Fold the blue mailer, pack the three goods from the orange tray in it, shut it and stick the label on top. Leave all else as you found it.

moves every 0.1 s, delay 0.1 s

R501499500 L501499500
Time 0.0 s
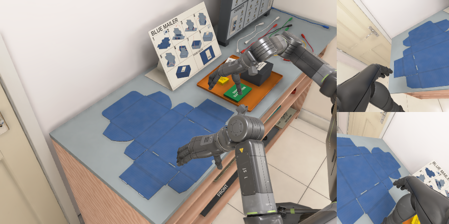C544 R559690485500600500405500530096t515488623i521606624m504606625r487607622l472604602e629670535 L528686394500600500596500470096t515512623i521394624m504394625r487393622l472396602e565672316

R502495500 L502495500
R502487499500500501500e501492498 L502487499500500501500e499501506
R502477499e503484496 L503477499e499499510
R503471499e504478495 L503471499e501494512
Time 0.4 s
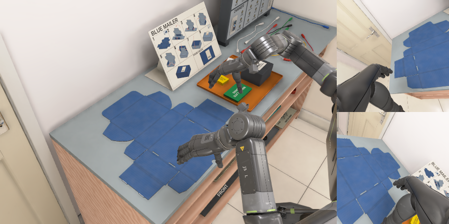C544 R559684485499600500405499530096t515488623i521606624m504606625r487607622l472604602e629666534 L529681394499600500596501470096t515512623i521394624m504394625r487393622l472396602e564672318

R503473499e504477495 L502473500e502489511
R500475500e504476495 L500475500e503487509
R499478501e504477496 L499478500e503488508
R499481501e504479496 L499481501e502491509
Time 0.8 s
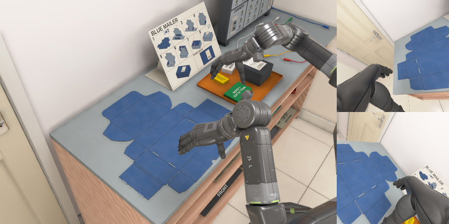C544 R559674485500600500405500530096t515488623i521606624m504606625r487607622l472604602e631656532 L529670394499600500595501470096t515512623i521394624m504394625r487393622l472396602e565666322

R500486500e504483497 L499486501e503494508
R500494500500500499500e502490498 L500494501500500499500e502500508
Le501504504
hold
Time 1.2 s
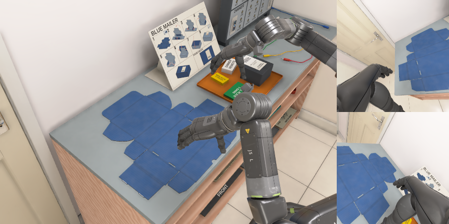C544 R559671485501600500405501530096t515488623i521606624m504606625r487607622l472604602e632652532 L529667394500600500596500470096t515512623i521394624m504394625r487393622l472396602e566665324

hold
hold
hold
B502502497
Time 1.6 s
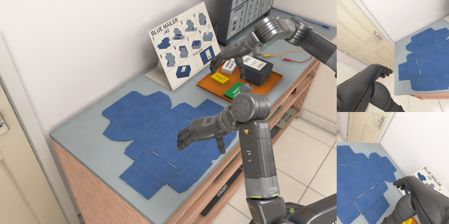C544 R559671485501600500405501530096t515488623i521606624m504606625r487607622l472604602e632652532 L528668394501600500596500470096t515512623i521394624m504394625r487393622l472396602e566666325

B508509486
L500499499 B518519469
L497501497500500500500 B529528453
B537534441
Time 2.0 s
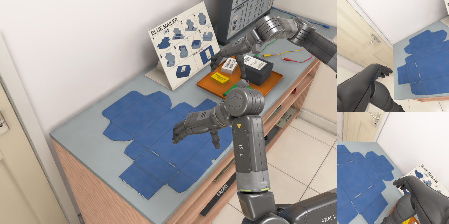C544 R559671489500600500407500537096t515488623i521606624m504606625r487607622l472604602e634652529 L521667401500600500593500463096t515512623i521394624m504394625r487393622l472396602e551666328

B541538434
R498500501 B542539432
L502498502 B540537436
B534532444
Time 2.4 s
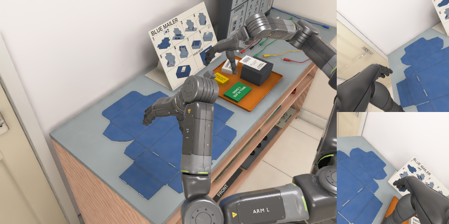C544 R552671499501600500416501555096t515488623i521606624m504606625r487607622l472604602e637652524 L498668420501600500584500445096t515512623i521394624m504394625r487393622l472396602e516666343

B526525457
B516516473
hold
hold
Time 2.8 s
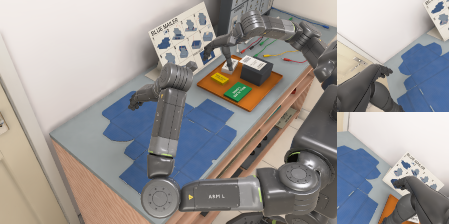C544 R552671504501600500422501562096t515488623i521606624m504606625r487607622l472604602e638652521 L490668430501600500578500438096t515512623i521394624m504394625r487393622l472396602e501666352

hold
hold
hold
hold
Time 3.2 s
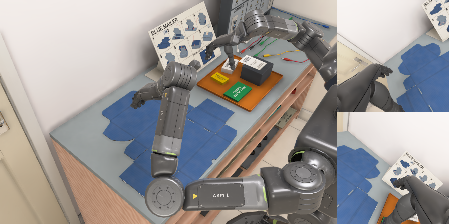C544 R553671504500600500422501562096t515488623i521606624m504606625r487607622l472604602e638652521 L492667430500600500579500438096t515512623i521394624m504394625r487393622l472396602e502666352

hold
hold
hold
hold
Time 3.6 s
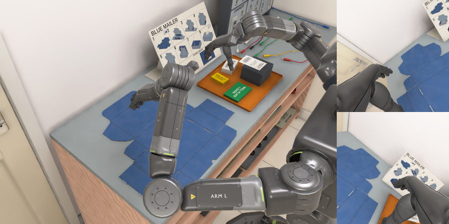C544 R552671504501600500422501562096t515488623i521606624m504606625r487607622l472604602e638652521 L491667430500600500578500438096t515512623i521394624m504394625r487393622l472396602e502666352

hold
Lm500502500
Li498500500m500519499r500511501l500502501
Li496500500m500544485r500542494l502524507
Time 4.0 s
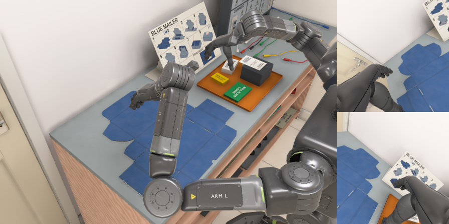C544 R552671504501600500422501562096t515488623i521606624m504606625r487607622l472604602e638652521 L491667430500600500579500438096t515512623i521394624m504400625r488396622l472396603e502666352

Li495500500m501554462r502563467l506554496
Lm502540457r503550448l507560468
Li498500500m502517470l505537455
Lm501504488l501510466
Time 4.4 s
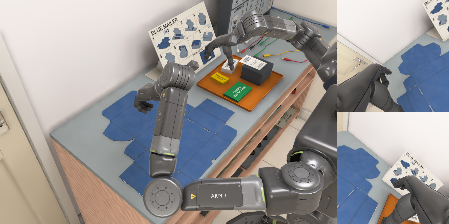C544 R552671504501600500422501562096t515488623i521606624m504606625r487607622l472604602e638652521 L491667430500600500579500438071t515512623i516396624m506456581r490461574l479462576e502666352

Lm500501494l500500486
Lm500500495r500499495l500499494
Rm500498500
Ri498500500m500481499r500489501l500498501
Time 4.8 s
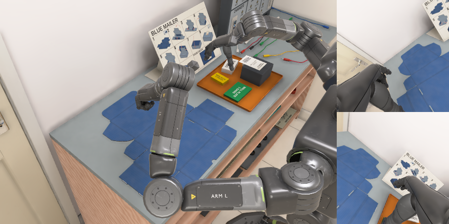C544 R552671504501600500422501562096t515488623i521606624m504606625r487607622l472604602e638652521 L491667430500600500579500438072t515512623i515394624m506457574r490460567l479461560e502666352

Ri496500500m500456485r500458494l502476507
Ri495500500m502445462r502437467l506446496
Rm502460457r503451448l507440468
Ri498500500m502484470l505463455
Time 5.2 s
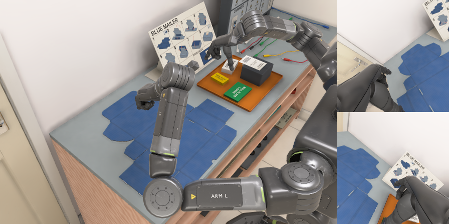C544 R552671504501600500422501562073t515488623i516604624m505547590r489543590l477549597e638652521 L491667430500600500578500438072t515512623i515394624m506457574r490460566l479461560e502666352

Rm501496488l501490466
Rm500499494l500500486
Ri500499500m500500495r500500495l500501494
R501496499t500506501i500494501 L503504496501505500500t500494502i500505502e500502489
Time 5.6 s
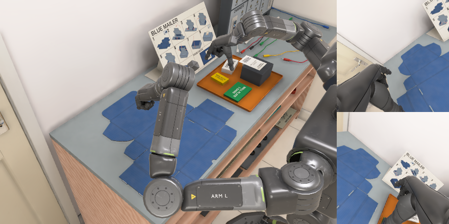C544 R552671504501600500422501562072t515488623i515605624m506543576r490540569l478538562e638652521 L491667430500600500578500438072t515512623i515394624m506457574r490460566l479461560e502666352

R501491499t500511501i500489501 L506512492501512500500t500489502i500511502e502507478
R501490499t500512501i500486498 L508518488502517500500t500489501i500511501e504513470
Rt500511499i500486492 L508519487502519501500t500490499i500512496
Rt500511493i500486484 L508520487502519500500t500492496i500510491
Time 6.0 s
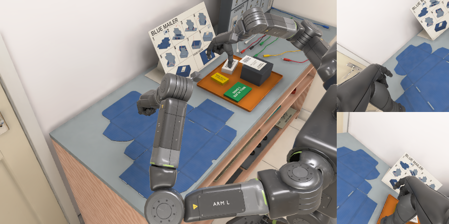C544 R552668504500600500421500562049t515501624i516587622m506544574r490540566l479539560e637650521 L494674426500600502564502423052t515499625i515409625m506457574r490460566l479461560e503670341

Rt500513485i500489486 L508520488502519500500t500490490i500512484
Rt500510484i500497492 L508520488502519500500t501488483i501510486
Rt500504494i500501500 L508520487502519500500t500491486i500503492
Rt500505500i501494497m500500499r500501498l500500499 L508519487502519500500i500502497
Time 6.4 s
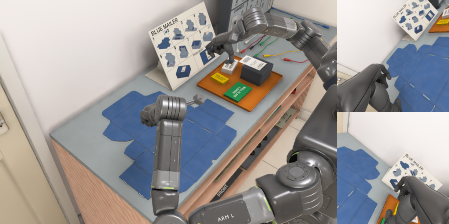C544 R552668504500600500422501562031t516515609i516579609m506544574r490540566l479539560e637650521 L497683421500600505541504409031t516485609i516422608m506457574r490460566l479461560e507675329

Rt500501498i500498499m500500501r500501500 L508520488503519500500t499499500
Rt500503499i500497500m500500499r500500499 L508520488502519500500t500493500i501508498m500500498r500500498l500500498
Rt501511494i501492497m500500497r500500498l501500498 L508520488502519500500t500497499i500502500m500500499r500500499l500500499
Rt500499499i500501500m500499500r500500501l501500500 L508520488502519500500t501494497i501504499m500500498r500499498l500500498
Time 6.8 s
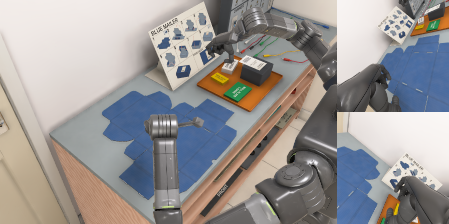C544 R552668504500600500422501562023t516520608i517572607m506544573r490540565l479539559e637650521 L500691416502600507514507401023t516480607i517427607m506457573r490460565l478461559e511678320

Rt500497498m500500502l500500501 L508520488502519500500t500503499i499497501m500500502r500500501l500500501
Rm500500502 L508520488502519500500m500500502
L508519488502519501500
L508519488502519501500
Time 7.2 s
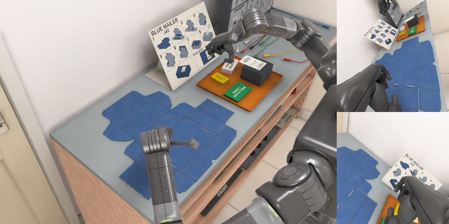C544 R552668504501600500422501562027t516518606i516576608m506544574r490541566l478539560e637651521 L503700412504599510488510401027t516482606i516424608m506457574r490460566l478461560e515680314

L508520488502519500500i500499500
L508520488502519500500
L508520488502519501500
L509520488501519501500
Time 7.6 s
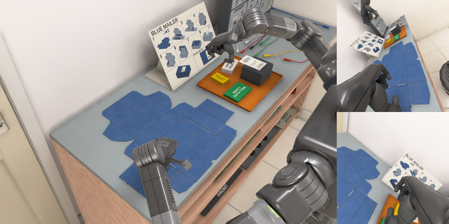C544 R552668504501600500422501562027t516518606i516576608m506544574r490541566l478539560e637651521 L505707408506599511465513407028t516483606i516424608m506457574r490460566l478461560e517682311

L509520488501519500500
L507514491501514500500
L503506496501507500500
hold
